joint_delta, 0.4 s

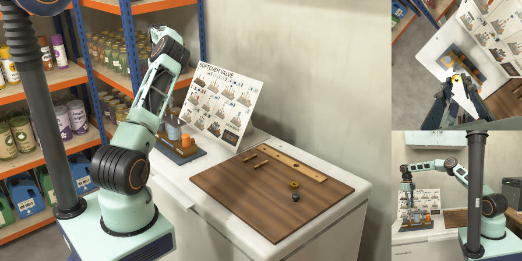R joints -26 56 54 57 -42 84 -173, 442 482 199, 0 0 -100, 88 -48 0, 27. Torso joints 378. Base. Camera -235 -722 784, 50 73 -46, 81 -59 -7

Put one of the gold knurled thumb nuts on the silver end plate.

R490503498489499505501473 B500500500
